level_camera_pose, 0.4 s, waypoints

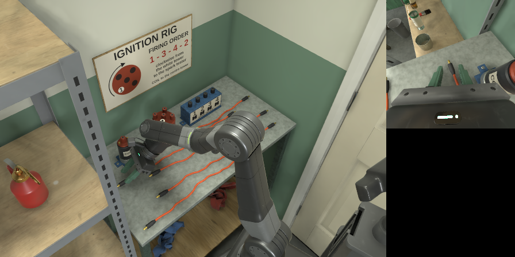R -231 1051 711, -64 71 -29, -40 0 92, 38. Camera 1099, 1 74 67, 100 -1 0
R442763428436571471460500592038

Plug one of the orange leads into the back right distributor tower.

R439769427436571471459500591034
